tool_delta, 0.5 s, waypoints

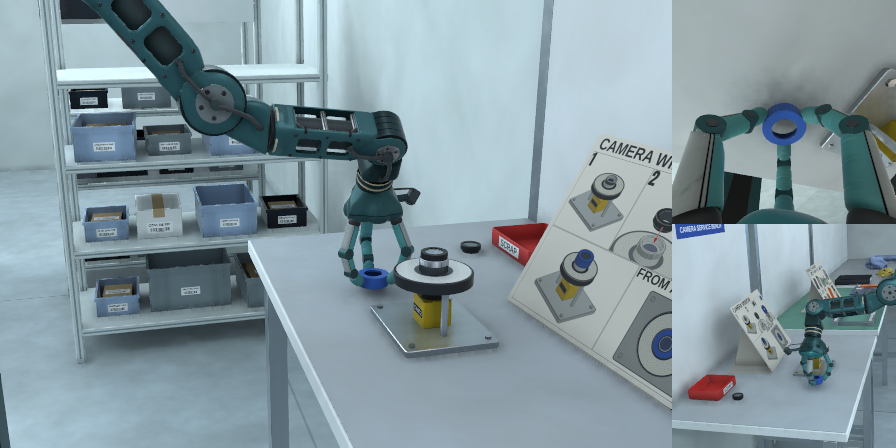R 61 451 1213, 1 100 -9, 17 -9 -98, 45, tips 0 -31 152, 27 16 152, -27 15 152. Base. Camera 481, 0 29 96, 100 0 0

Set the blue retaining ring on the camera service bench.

R500499512500501500486t500504499i494497498m507497498
